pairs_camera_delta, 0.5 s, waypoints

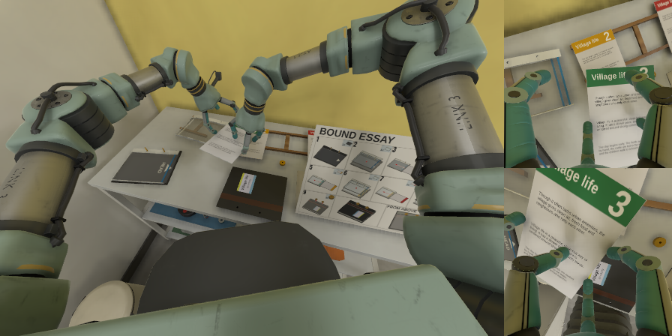R -27 -96 609, -21 51 84, 83 55 -13, 64, tips 0 -40 147, 35 20 146, -35 20 146. L -115 -204 670, 36 33 87, 93 -12 -35, 120, tips 0 68 147, 59 -34 146, -59 -34 147. Base. Head -8 51. Camera 1337, 0 -63 -78

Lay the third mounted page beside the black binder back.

R: position x=-1 y=-1 z=+1 rotation rx=+0.1 ry=+0.0 rz=+0.1 grip=-15 thumb thumb_x=+0 thumb_y=+0 thumb_z=+0 index index_x=+0 index_y=-1 index_z=+0 middle middle_x=+3 middle_y=-5 middle_z=+0 | L: position x=+1 y=+1 z=+1 rotation rx=-0.5 ry=-0.2 rz=-0.3 grip=+1 index index_x=+1 index_y=+1 index_z=+0 middle middle_x=-3 middle_y=+4 middle_z=+0 | base forward=+27 left=+72 turn_left=-2.7
